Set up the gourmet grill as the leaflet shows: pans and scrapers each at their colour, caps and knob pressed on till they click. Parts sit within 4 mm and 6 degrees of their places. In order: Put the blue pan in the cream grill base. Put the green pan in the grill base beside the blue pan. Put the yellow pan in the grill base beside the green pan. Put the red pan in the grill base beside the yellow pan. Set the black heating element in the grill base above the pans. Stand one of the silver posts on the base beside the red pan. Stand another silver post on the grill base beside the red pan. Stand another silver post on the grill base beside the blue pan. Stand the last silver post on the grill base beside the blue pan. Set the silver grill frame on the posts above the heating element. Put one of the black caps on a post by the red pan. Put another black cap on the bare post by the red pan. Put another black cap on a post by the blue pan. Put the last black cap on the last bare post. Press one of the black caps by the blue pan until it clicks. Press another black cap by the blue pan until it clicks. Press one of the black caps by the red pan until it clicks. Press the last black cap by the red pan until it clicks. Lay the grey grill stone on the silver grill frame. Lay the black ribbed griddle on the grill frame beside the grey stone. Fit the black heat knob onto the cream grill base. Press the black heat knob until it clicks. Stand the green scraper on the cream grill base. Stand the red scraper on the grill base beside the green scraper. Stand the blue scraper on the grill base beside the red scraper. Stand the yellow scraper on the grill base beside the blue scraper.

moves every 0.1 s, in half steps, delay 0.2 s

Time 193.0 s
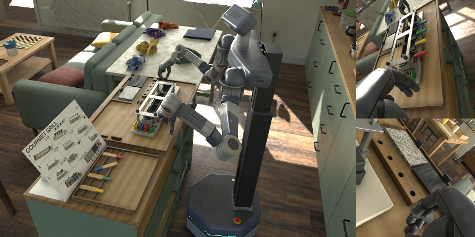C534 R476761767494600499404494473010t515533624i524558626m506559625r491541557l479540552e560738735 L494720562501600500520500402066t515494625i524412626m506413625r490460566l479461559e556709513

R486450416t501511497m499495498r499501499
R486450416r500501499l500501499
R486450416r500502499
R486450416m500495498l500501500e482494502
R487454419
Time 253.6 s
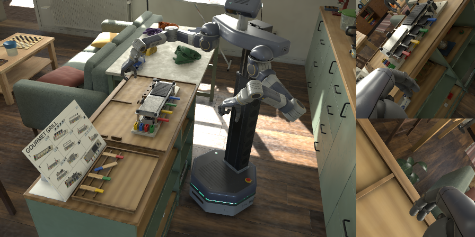C534 R419743726517597516402518491043t515518624i524575625m507576625r490540566l479539559e489687779 L568720589500600500578500437066t515494625i524412626m506413625r490460566l479461559e647709590

R415530542510478520500e492520484
R415530542510478520500
R418530542510478520500
R426530538510480517500
R450534525506486512500
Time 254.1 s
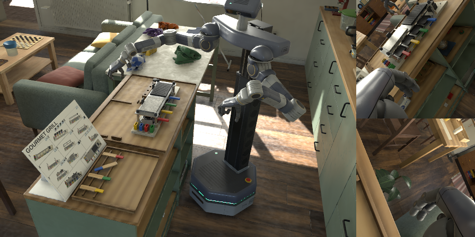C534 R394751738495596527404503472043t515518624i524575625m507576625r490540566l479539559e487692775 L568720589500600500578500437066t515494625i524412626m506413625r490460566l479461559e647709590

R475536511503492510500
R492524504501496506500
hold
R503500500
hold
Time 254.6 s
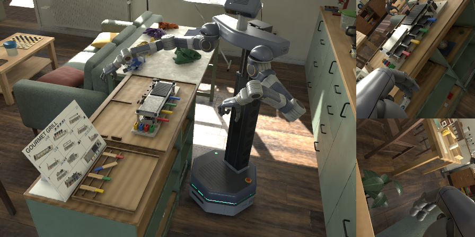C534 R384759743485594531407497463043t515518624i524575625m507576625r490540566l479539559e486697771 L568720589500600500578500437066t515494625i524412626m506413625r490460566l479461559e647709590

hold
B502504496
B505511488
B509519479
B513526471
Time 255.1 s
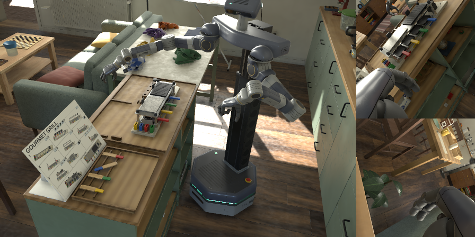C534 R384759744485594531407497464043t515518624i524575625m507576625r490540566l479539559e486697771 L568720589500600500578500437066t515494625i524412626m506413625r490460566l479461559e647709590

B516533463
B519539456
B522544450
B525548445
B528553440
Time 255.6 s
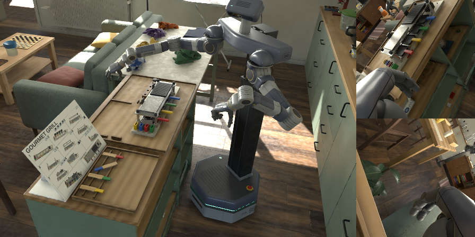C534 R393759752489594532403497475043t515518624i524575625m507576625r490540566l479539559e497697767 L556720576500600500569500428066t515494625i524412626m506413625r490460566l479461559e635709567

B530556435
B532558432
B532560431
B532561430
B532561430
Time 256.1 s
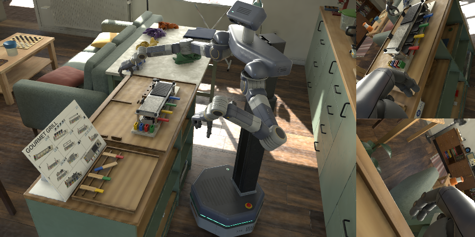C534 R415759766498594534400497502043t515518624i524575625m507576625r490540566l479539559e522697751 L526720553500600500548500412066t515494625i524412626m506413625r490460566l479461559e596709521

B532559432
B531557434
B529555437
B527551441
B524546447
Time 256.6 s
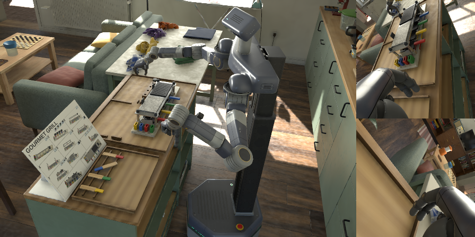C534 R440758774507594534404497528043t515518624i524575625m507576625r490540566l479539559e539697732 L492720539501600500523500403066t515494625i524412626m506413625r490460566l479461559e551709490

B521541453
B518536460
B514529467
B510522475
B507515483
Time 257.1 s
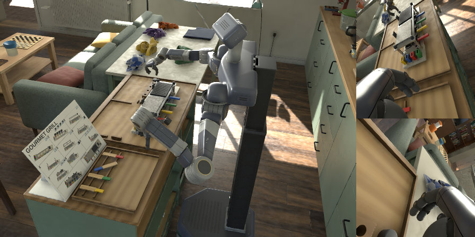C534 R458758775513594532411497545043t515518624i524575625m507576625r490540566l479539559e548697718 L466720535501600500505500400066t515494625i524412626m506413625r490460566l479461559e518709477

B504508491
hold
hold
hold
hold
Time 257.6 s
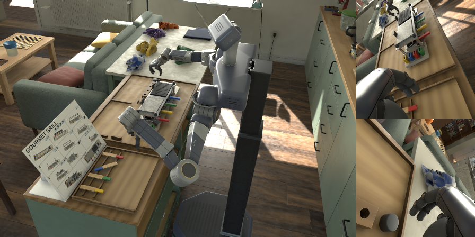C534 R463759775514594531413497549043t515518624i524575625m507576625r490540566l479539559e549697715 L460720535501600500500500400066t515494625i524412626m506413625r490460566l479461559e511709475

hold
hold
hold
hold
R492512494500498500500
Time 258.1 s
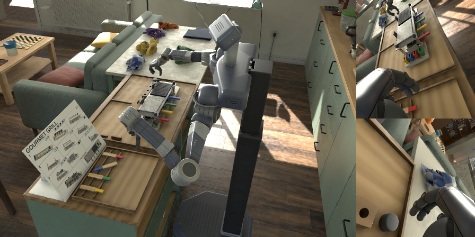C534 R463759776514594531413497549043t515518624i524575625m507576625r490540566l479539559e549697715 L460720535501600500500500400066t515494625i524412626m506413625r490460566l479461559e511709475

R480528490
R483540490
R494544495
R501540498502498501500
R501530498
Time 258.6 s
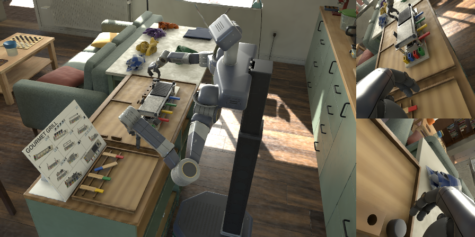C534 R460766774514594531412497548043t515518624i524575625m507576625r490540566l479539559e544702713 L460720535501600500500500400066t515494625i524412626m506413625r490460566l479461559e511709475

R503514500
hold
hold
R501500498t500504500i500497500m500496500
Rt500505500i500496500
Ri500496500m500496500
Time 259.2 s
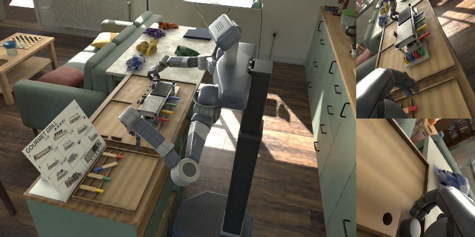C534 R460771774513594532412497547043t515518624i524575625m507576625r490540566l479539559e543704712 L460720535501600500500500400066t515494625i524412626m506413625r490460566l479461559e511709475

Rt500504500i500496500m500496500
Rt500503500i500496500m500496500
Rt500503500i500496500m500496500
Rt499504500i500496500m500496500
Rt499499500i500496500m500501500
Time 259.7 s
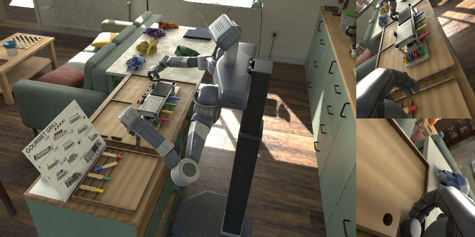C534 R459771774513594532412497547031t516524624i524570625m507569625r490540566l479539559e543704712 L460720535501600500500500400066t515494625i524412626m506413625r490460566l479461559e511709475

Ri500495500
Rt500504499i499499499m500498499
Rt501513498i499497499m500494499r500500498l500500499
Rt502519495i499495498m499491497r500500497l500500497
Rt501513497i499495499m499494498l501500497
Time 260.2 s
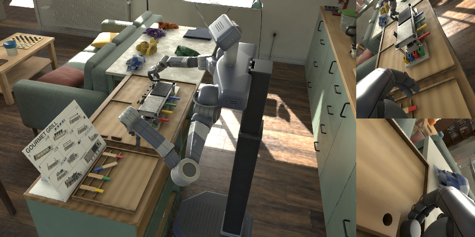C534 R459771774513594532412497547029t515523624i524567625m507568625r490540566l479539559e543704712 L460720535501600500500500400066t515494625i524412626m506413625r490460566l479461559e511709475

R503498500r500500497
Rt501510498r500500497l501501498
Rl500500498
Rr500500497l500500498
R501494498t500511498l500500498
